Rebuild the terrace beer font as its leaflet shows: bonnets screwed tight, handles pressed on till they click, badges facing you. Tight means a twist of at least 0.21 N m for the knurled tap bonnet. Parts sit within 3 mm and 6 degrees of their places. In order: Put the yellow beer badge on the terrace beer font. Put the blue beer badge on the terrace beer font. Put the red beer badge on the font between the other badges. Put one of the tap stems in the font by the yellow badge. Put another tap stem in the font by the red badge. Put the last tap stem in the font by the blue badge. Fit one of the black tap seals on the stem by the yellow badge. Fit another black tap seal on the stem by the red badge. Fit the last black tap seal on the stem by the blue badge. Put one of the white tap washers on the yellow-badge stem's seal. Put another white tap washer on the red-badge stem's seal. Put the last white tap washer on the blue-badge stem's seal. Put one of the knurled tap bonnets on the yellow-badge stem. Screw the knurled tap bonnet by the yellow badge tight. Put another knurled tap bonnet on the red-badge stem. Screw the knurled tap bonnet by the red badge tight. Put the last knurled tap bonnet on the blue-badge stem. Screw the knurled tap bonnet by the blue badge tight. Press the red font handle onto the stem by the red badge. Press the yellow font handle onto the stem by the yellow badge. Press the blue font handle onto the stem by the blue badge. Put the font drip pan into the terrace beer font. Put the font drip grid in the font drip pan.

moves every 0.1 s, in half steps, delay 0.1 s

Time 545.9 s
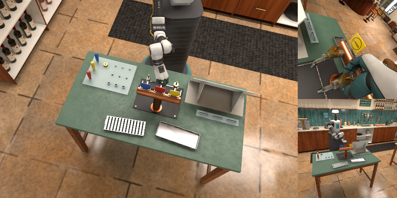C563 R539828456501600500523500403024t514528624i524566625m506567625r490540559l479540554e540816550

R502498501501602503500
R502498501501602503500
R501496503501602503500t503517495r499501499l500501499
R501496503501602503500
R502498501501602503500
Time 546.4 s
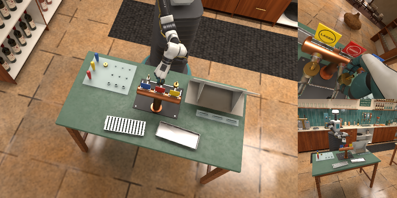C563 R540829456501600500436501423024t515528624i524567625m506566625r490542557l478541552e555810548

R501496503499600502500
R501496503499586502500
R499496502500566500500
R499496504500538500500
R499496504500514500500
